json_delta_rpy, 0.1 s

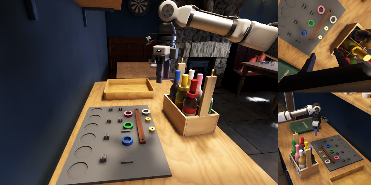R 621 -504 263, -1 1 -100, -66 -75 0, 60. Base. Camera 809 -4 427, -17 -90 -40, -98 18 2

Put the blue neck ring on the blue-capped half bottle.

{"arm": {"position": {"x": 18.5, "y": 3.2, "z": -14.6}, "rotation": {"roll": 0.4, "pitch": -0.1, "yaw": 3.8}}}
